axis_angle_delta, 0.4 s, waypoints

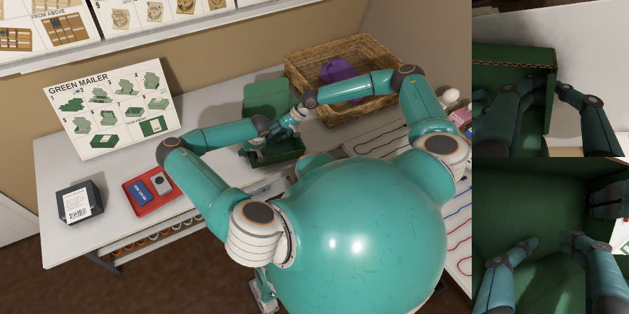R 468 -71 34, 6 52 -85, 8 85 52, 33, tips 0 -28 146, 12 21 146, -12 22 146. L 432 49 35, 21 -1 -98, 8 100 0, 3, tips 0 9 144, 12 -11 146, -12 -11 146. Base. Camera -119 346 936, 52 -22 -83, -37 -93 2

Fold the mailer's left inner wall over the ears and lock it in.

right position: 0.1 1.8 5.9; rotation: 1.00 -0.01 -0.01 6.4; gripper: 3.9; thumb: 0.0 0.0 0.0; index: 0.0 0.1 0.0; middle: 0.0 0.0 0.0
left position: 0.0 0.1 -0.1; rotation: 0.77 0.55 0.33 0.3; gripper: 0.0; thumb: 0.0 -2.0 -1.1; index: 0.0 1.8 -0.8; middle: 0.0 1.9 -0.9
base: 0.0 0.0 0.0
